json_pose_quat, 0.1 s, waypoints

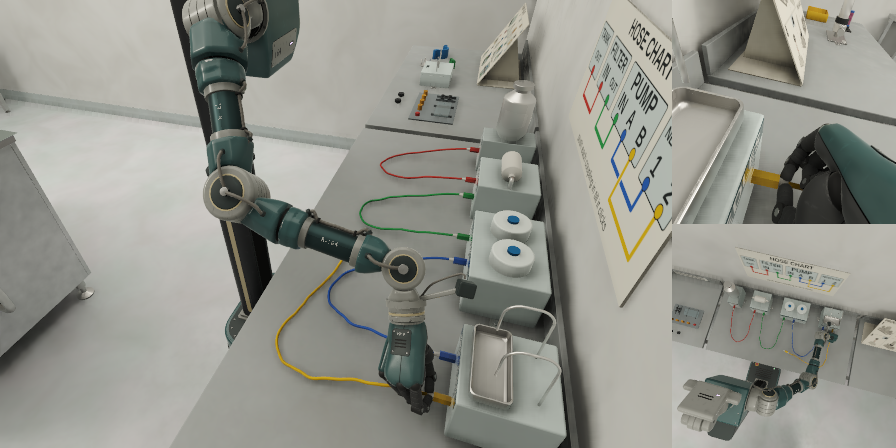R 576 -533 39, 43 -6 -90, -15 -99 -1, 0, tips 16 38 106, 19 54 108, 7 45 63, -10 43 56, -22 42 51. Base. Camera 541 -886 687, -25 73 -64, 95 32 -2
{"arm": {"position": [0.576, -0.533, 0.039], "rotation": [0.013, 0.972, -0.073, 0.221], "gripper": 0.000, "thumb": [0.016, 0.038, 0.106], "index": [0.019, 0.054, 0.108], "middle": [0.007, 0.045, 0.063], "ring": [-0.010, 0.043, 0.056], "little": [-0.022, 0.042, 0.051]}, "base": [0.000, 0.000, 0.000]}

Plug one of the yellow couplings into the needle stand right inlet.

{"arm": {"rotation": [0.011, 0.972, -0.073, 0.223], "thumb": [0.018, 0.032, 0.105], "index": [0.018, 0.061, 0.107], "middle": [0.007, 0.044, 0.069], "ring": [-0.010, 0.042, 0.061], "little": [-0.021, 0.040, 0.057]}}
